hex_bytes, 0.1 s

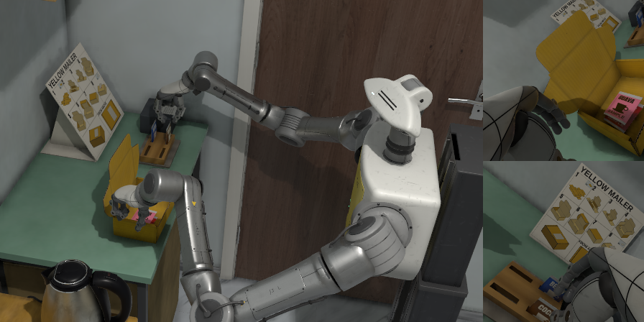R -139 1232 1925, 0 100 0, -99 0 16, 21, tips 16 32 135, 26 69 136, 7 69 135, -11 43 71. L -198 1220 1394, -7 100 5, 80 9 -60, 44, tips 14 -21 134, 25 -81 136, 7 -81 135, -11 -43 72. Base. Camera 1347, 5 58 81, 100 -8 0

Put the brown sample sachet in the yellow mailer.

800805886800800800CCA800800800800800800800800800800800800800800800800800800939800800800800800800800800800800800800800800800
